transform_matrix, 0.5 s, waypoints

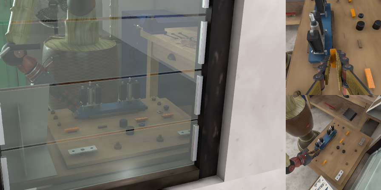R 504 -195 82, 5 68 -73, 100 -8 0, 12. Base. Camera 1772 -566 596, -83 43 -34, 45 89 2
matrix: 0.056 0.997 0.052 0.504 0.727 -0.077 0.682 -0.195 0.684 -0.001 -0.729 0.082; gripper: 0.012
base: 0.000 0.000 0.000

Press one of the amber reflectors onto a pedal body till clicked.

matrix: 0.038 0.997 0.066 0.492 0.413 -0.075 0.908 -0.202 0.910 -0.007 -0.415 0.086; gripper: 0.000
